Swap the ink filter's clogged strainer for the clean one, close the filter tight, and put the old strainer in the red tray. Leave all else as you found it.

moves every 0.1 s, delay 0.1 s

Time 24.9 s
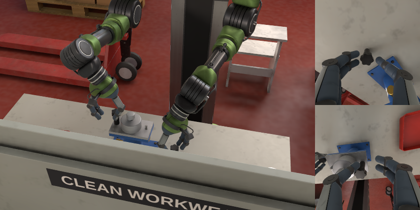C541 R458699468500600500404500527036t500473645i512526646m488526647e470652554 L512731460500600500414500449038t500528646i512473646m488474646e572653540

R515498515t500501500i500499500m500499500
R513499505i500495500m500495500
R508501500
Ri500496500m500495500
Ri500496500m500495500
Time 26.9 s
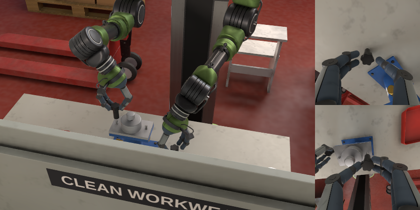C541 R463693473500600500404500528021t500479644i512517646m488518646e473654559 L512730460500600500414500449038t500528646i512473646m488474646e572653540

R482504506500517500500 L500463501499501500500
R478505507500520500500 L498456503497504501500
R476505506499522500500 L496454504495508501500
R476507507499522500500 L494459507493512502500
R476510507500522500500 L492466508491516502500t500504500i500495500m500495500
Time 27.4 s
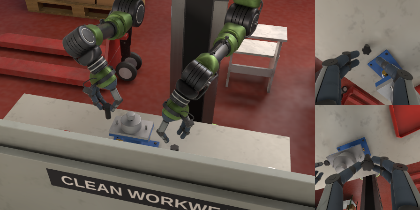C541 R455695475500600500414500551021t500479644i512517646m488518646e472655563 L511715461499600497412498453038t500528646i512473646m488474646e574654544

R477513507500522500500 L490474509489518502500t500513500i500487500m500487500
R477516506500522501500 L489481509488520503500t500520500i500479500m500479500
R479520506500520501500 L489485509488520503500t500521500i500479500m500479500
R481523506500518501500 L490488509488520503500
R485527505500515500500 L490490509488519503500
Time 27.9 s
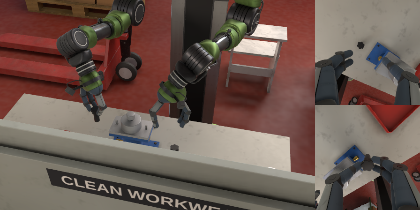C541 R445702478500600500435500576021t500479644i512517646m488518646e472657568 L507704464492598482403488479074t500546646i512455647m488455647e577657549

R489529504499511500500 L490492509488520503500
R493530503500507500500 L490494509488520503500
R496530502500504501500 L490494508488520503500
R499530501 L490495508488520503500
R500531501 L490496509488520504500
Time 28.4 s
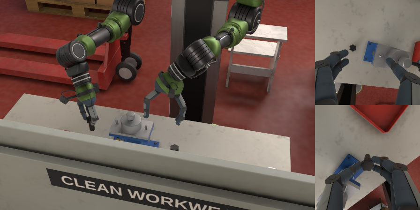C541 R440714479501600500448500586021t500479644i512517646m488518646e472657570 L502700467480593469402483512088t500553646i512448646m488448646e579658554

R501531501 L490497509488520504500
R501530501 L490497509488520503500
R502525501 L490497508487519503500
R502519501 L490498508487519503500
R501510501 L490498509488520503500
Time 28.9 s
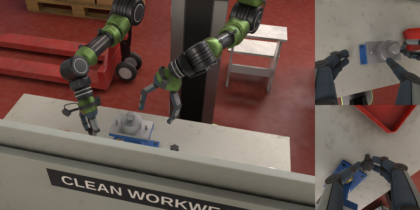C541 R439728479500600501449499586021t500479644i512517646m488518646e471657569 L496699470465585460411484543088t500553646i512448646m488448646e581659556

R501504501t500509497i500493497m500492497 L490498508488520503500
Rt500503499i500498499m500497499 L490497508488520503500
R501499501t500499500i500501500m500501500 L490498508488520503500
Rt500498500i500502500m500502500 L490497508488520503500
Rt500497500i500503500m500503500 L490498507488519503500
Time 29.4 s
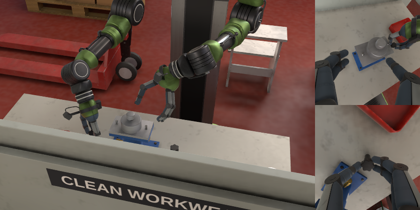C541 R440731479500600500449500586023t500478644i512518646m488518646e471657568 L491698474449575458429491570088t500553646i512448646m488448646e581659556

Rt500496500i500504500m500504500 L489500505490517503500
Rt500495500i500506500m500507500 L488505502492514502500
Rt500497501i500506501 L485510497495509502500
L483516492
L481519490499501500500
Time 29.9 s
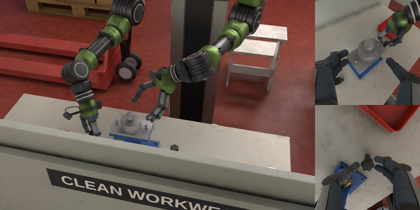C541 R440731479500600500449500586035t500473645i512524646m488525646e471657569 L485699475437567462448499585088t500553646i512448646m488448646e579658553

L482519489
L485516491
L489512493t500496500i500505500m500505500
L494507496t500488500i500513500m500513500
L497504499
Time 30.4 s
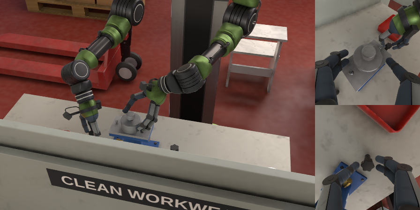C541 R439731479500600500449500586037t500472645i512526647m488527646e471657569 L478707471436567462449500586087t500553646i512449646m488449646e573655546

Lt500489500i500512500m500512500
Lt500488500i500512500m500512500
Lt500497500i500502500m500503500
Lt500489498i500508499m500508499
Lt500480496i500514498m500515498
Lt500477495i500517497m500518497
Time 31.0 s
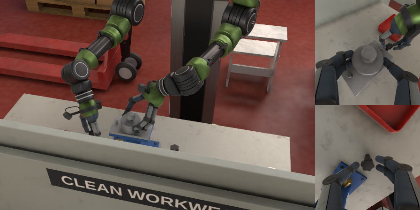C541 R440731479500600500449500586037t500472645i512526647m488527646e471657569 L477708470436567462449500586063t500541646i512461647m488461647e572654545

Lt500477495i500519497m500520497
R501496501 L502496501t500469491i500526494m500526494
R501491501 L502491501t500467490i500527494m500528494
R501480501 L502481501
R502468500 L502468501i500528494
R508456500t500491500i500509500m500508500 L511463503
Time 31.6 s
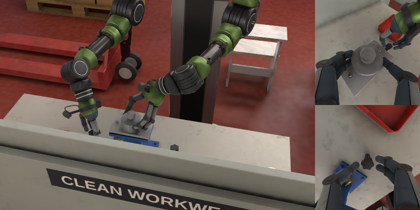C541 R439728479500600500449500586037t500472645i512526647m488527646e471657569 L477706470436567462449500586061t500539645i512461646m488461647e572655545

R517448498500501500500t500486500i500515500m500514500 L527464507
R529449495t500487500i500513500 L544477511
R542458491 L556492514
R554470488500501500500 L560504515
R560481486 L562510515
